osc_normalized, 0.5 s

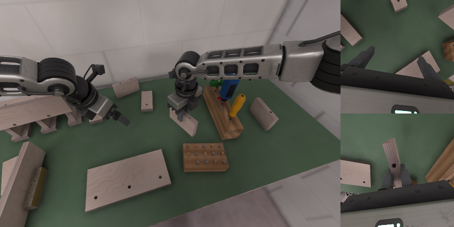R 457 -44 119, 0 1 -100, 67 -75 0, 17. L 424 197 163, 30 -17 -94, -50 -87 0, 110. Base. Head 0 50. Camera 117 1 540, 64 0 -77, 1 -100 0

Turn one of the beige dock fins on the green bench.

[-0.022, -0.047, -0.136, 0.001, -0.002, 0.565, 0.99, 0.000, 0.000, 0.000, 0.000, 0.000, 0.000, -1.00, 0.000, 0.000, 0.000, 0.000, 0.000]
